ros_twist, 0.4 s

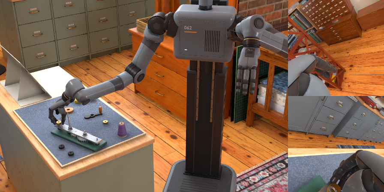R 414 -668 71, 0 0 -100, 0 -100 0, 21, tips 17 28 123, 25 66 124, 6 66 124, -13 42 56. L 561 216 436, 0 1 -100, -100 1 0, 96, tips 17 13 122, 29 -106 123, 6 -107 125, -18 -107 121. Base. Camera 1977 252 1094, -85 -26 -45, -27 96 -3

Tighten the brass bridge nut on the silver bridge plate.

right_twist: {linear: {x: -0.001, y: 0.001, z: -0.001}, angular: {x: 0.00, y: 0.00, z: 1.88}}
right_gripper: {position: 0.026}
right_thumb: {thumb_x: 0.000, thumb_y: -0.007, thumb_z: 0.001}
right_index: {index_x: 0.000, index_y: 0.006, index_z: 0.000}
right_middle: {middle_x: 0.000, middle_y: 0.007, middle_z: 0.001}
right_ring: {ring_x: 0.000, ring_y: 0.000, ring_z: 0.000}
left_twist: {linear: {x: 0.000, y: 0.000, z: 0.000}, angular: {x: 0.00, y: 0.00, z: 0.00}}
left_gripper: {position: 0.096}
left_thumb: {thumb_x: 0.000, thumb_y: 0.000, thumb_z: 0.000}
left_index: {index_x: 0.000, index_y: 0.000, index_z: 0.000}
left_middle: {middle_x: 0.000, middle_y: 0.000, middle_z: 0.000}
left_ring: {ring_x: 0.000, ring_y: 0.000, ring_z: 0.000}
cmd_vel: {linear: {x: 0.000, y: 0.000}, angular: {z: -0.002}}
